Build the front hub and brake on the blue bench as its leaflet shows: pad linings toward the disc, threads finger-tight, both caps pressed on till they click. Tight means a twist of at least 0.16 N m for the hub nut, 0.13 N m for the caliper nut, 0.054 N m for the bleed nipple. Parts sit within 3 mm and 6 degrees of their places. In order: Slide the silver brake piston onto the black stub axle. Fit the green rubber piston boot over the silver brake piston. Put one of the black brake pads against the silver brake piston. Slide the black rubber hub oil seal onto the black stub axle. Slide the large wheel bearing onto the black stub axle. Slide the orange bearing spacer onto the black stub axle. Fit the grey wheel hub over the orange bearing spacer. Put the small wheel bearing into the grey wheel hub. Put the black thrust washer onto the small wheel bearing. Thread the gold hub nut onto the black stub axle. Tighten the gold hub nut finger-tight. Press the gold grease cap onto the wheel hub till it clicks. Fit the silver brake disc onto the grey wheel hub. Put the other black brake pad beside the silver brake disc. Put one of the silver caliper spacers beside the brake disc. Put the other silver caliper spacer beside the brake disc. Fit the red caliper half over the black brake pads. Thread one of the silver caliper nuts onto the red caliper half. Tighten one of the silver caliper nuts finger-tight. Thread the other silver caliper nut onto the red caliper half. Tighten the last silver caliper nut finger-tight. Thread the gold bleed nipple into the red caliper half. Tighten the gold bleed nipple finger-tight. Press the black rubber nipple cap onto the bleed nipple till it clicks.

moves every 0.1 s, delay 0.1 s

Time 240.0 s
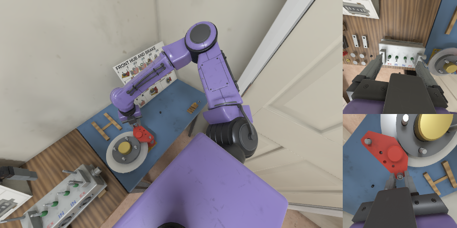C556 R458639325500600500417500444026e529547347 L384608251500600500570500572094e445506216 E454556

R500500500500442500500
R500500500500463500500
hold
hold
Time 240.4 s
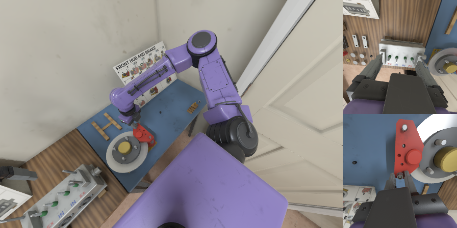C556 R458639325500600500464500407026e531552349 L384607251500600500570500572094e445506216 E454556

R500500500500499500482
hold
hold
hold
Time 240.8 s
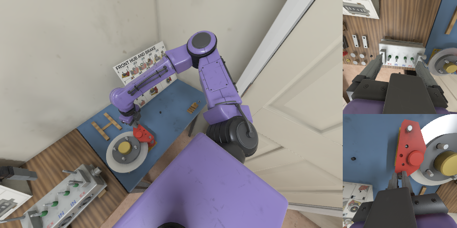C556 R458639325500600500466501406014e531552349 L384607251500600500570500572094e445506216 E454556

R500500500500512500500
R500500500500534500500
R500500500500554500500e495486494
R500500500500566500500
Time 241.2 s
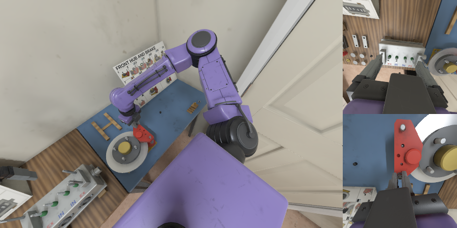C556 R458639325500600500440500420014e530549348 L384607251500600500570500572094e445506216 E454556

R500500500500569500500
R500500500500570500500e494479490
R500500500500571500500
R500500500500571500500
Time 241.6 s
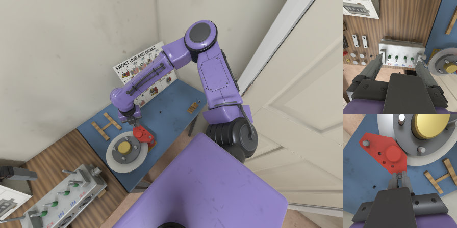C556 R458639325500600500401500486014e528543345 L384607251500600500570500572094e445506216 E454556

R500500500500571500500e489477485
R500500500500570500500
R500500500500570499500
R501500500500570499500e486477479
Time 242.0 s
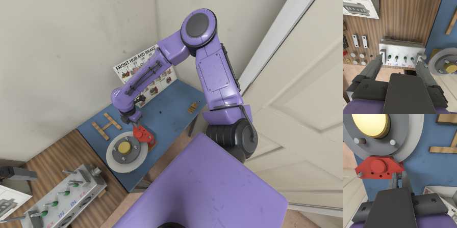C556 R457639325500600500421500562014e524535339 L384608251500600500570500572094e445506216 E454556

R501500500500571499500
R501500500500571500500
R501500500500571500500
R500500500500570500500e483480472
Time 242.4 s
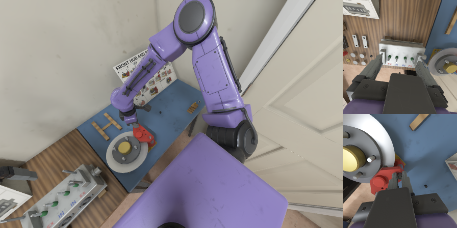C556 R458639325500600500491500600014e519527331 L384608251500600500570500572094e445506216 E454556

R500500500500570499500
R500500500500570499500
R500500500500571499500
R500500500500571500500
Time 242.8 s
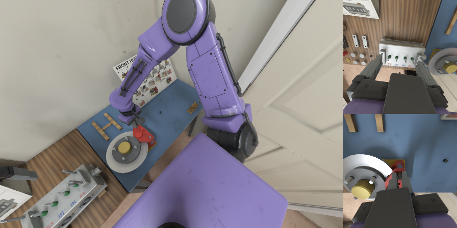C556 R458639325500600500565500576014e513521321 L384608251500600500570500572094e445506216 E454556

R500500500500570500500e483490469
R500500500500570500500
R500500500500570500500
R500500500500570500500
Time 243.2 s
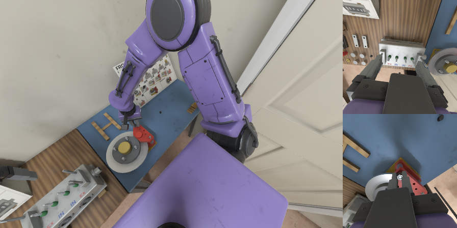C556 R458639325500600499600500505014e507518310 L384607251500600500570500572094e445506216 E454556

R500500500500570499500e484497470
R500500500501570499500
R500500500501558499500
R500500500501537500500
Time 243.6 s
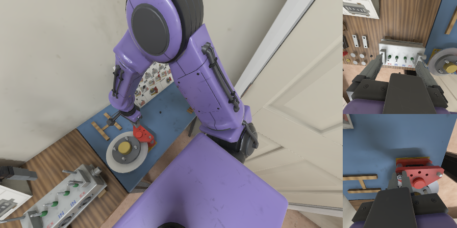C556 R458639325500600500574500433014e502517301 L384607251500600500570500572094e445506216 E454556

hold
hold
hold
hold
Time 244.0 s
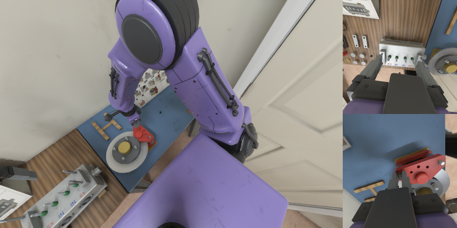C556 R458639325500600500564500423014e501517298 L384607251500600500570500572094e445506216 E454556

R500500500500500500514
R500500500500500500512
hold
hold
R500500500500488500500
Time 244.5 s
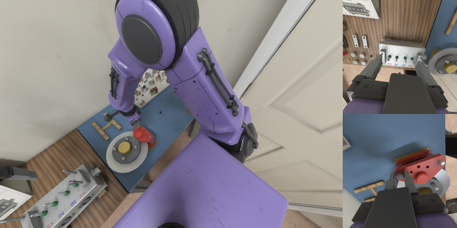C556 R458639325500600500564500423026e501517299 L384607251500600500570500572094e445506216 E454556

R500500500500468500500
R500500500500449500500e512500524
R500500500500438500500
R501500501500434500500
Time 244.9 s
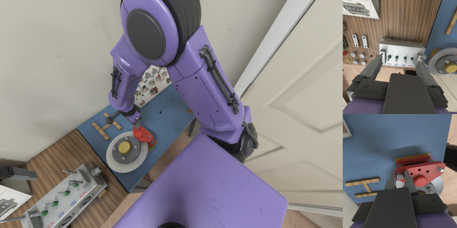C556 R458639325500600500587500451026e504517305 L384608251500600500570500572094e445506216 E454556

R501500500500434500500
R500500500500434500500
R500499500500434500500e517507530
R500500500500433500500
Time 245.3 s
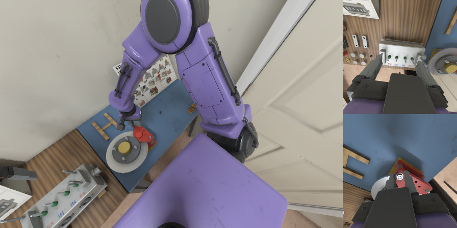C556 R458639325500600500597500524026e509519314 L384608251500600500570500572094e445506216 E454556

R500500500500434500500
R500500500500434500500e517513531
R500500500500434500500
R500500500500434501500
